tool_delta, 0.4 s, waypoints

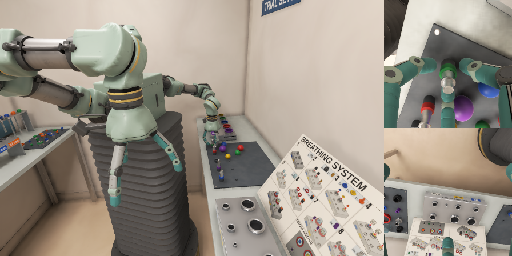R -124 246 354, 0 100 0, 31 0 95, 142, tips 0 -82 147, 71 41 147, -71 41 147. L 94 553 1063, 0 100 0, 55 0 83, 33, tips 0 24 147, 21 -12 146, -21 -12 146. Base. Camera 583, -2 39 92, 100 5 0

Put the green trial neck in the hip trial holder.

R500501500500500500500 L500500500500500499487t500492500i494503500m506503500 B500500500
